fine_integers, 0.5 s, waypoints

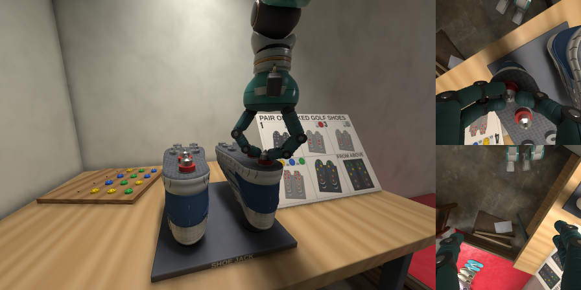R 412 -152 347, 0 0 -100, 1 100 0, 126, tips 0 -75 146, 12 74 147, -12 74 147. L 420 193 180, -1 0 -100, -46 89 0, 10, tips 0 17 129, 12 -11 131, -12 -10 131. Base. Head 46 11. Camera 171 66 256, 68 70 -19, 72 -70 0
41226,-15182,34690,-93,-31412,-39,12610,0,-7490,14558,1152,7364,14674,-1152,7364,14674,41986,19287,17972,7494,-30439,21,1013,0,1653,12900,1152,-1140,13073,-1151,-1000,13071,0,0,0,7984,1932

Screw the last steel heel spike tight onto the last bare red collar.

41204,-15118,34681,-17,-31432,-3,12610,0,-7488,14559,1152,7361,14675,-1151,7361,14675,42004,19352,17982,-10362,-29589,-7,0,0,1084,12627,1152,-566,12757,-1151,-551,12793,24,49,1,7867,1952
